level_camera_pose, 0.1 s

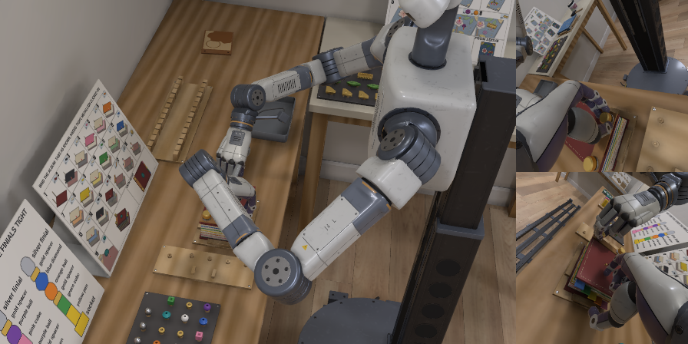R 16 1255 1384, -4 98 -17, -25 -18 -95, 41, tips 15 8 117, 15 86 118, 6 43 74, -10 40 66, -21 39 60. L 23 1234 1232, 0 100 1, -80 0 -60, 13, tips 17 -32 124, 24 -61 125, 6 -60 124, -10 -43 56, -22 -42 51. Base. Camera 1325, 4 66 75, 100 -6 0
R504814596496598483475482405041t500500500i500500500m500500500r500500500l500500500 L506809558500600501420500440013t500500500i500500500m500500500r500500500l500500500 B500500500

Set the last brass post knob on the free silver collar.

L506809558500600500440500420020t499504500i500496500m500495500l501501501
